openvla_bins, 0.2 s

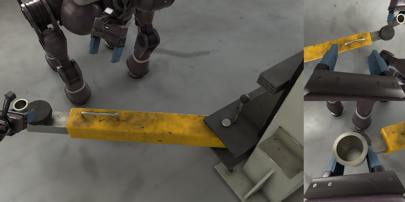R -465 46 1016, 18 -29 94, 98 17 -13, 51. L -150 -149 893, -28 90 34, -88 -38 27, 72. Camera 1109, 0 -61 -79

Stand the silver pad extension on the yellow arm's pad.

128 128 127 127 128 128 112 128 128 128 128 128 128 196
